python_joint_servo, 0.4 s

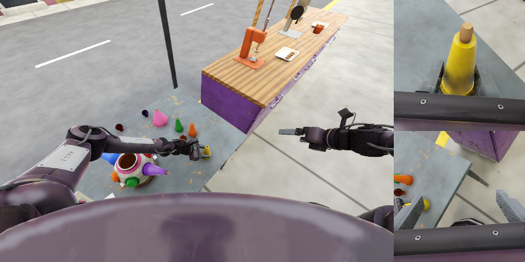R joints 73 115 -89 127 -39 6 115, 398 -401 1089, 54 26 -80, -10 -92 -37, 110. L joints 58 24 -119 75 4 13 56, 440 -64 828, 12 -81 -58, -99 -14 0, 46. Torso joints 863. Base. Head 0 57. Camera 124 -3 1560, 54 0 -84, 0 -100 0
right.servo_j([1.278, 2.003, -1.549, 2.215, -0.673, 0.106, 2.010])
right.gripper.move(0.110)
left.servo_j([1.012, 0.427, -2.071, 1.303, 0.063, 0.233, 0.979])
left.gripper.move(0.046)
torso.move(0.863)
base.move(0.000, 0.000, 0.000)
head.move(-0.002, 1.002)

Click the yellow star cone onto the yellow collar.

right.servo_j([1.279, 2.005, -1.549, 2.216, -0.673, 0.105, 2.011])
left.servo_j([1.083, 0.501, -2.044, 1.442, -0.016, 0.181, 1.034])
left.gripper.move(0.042)
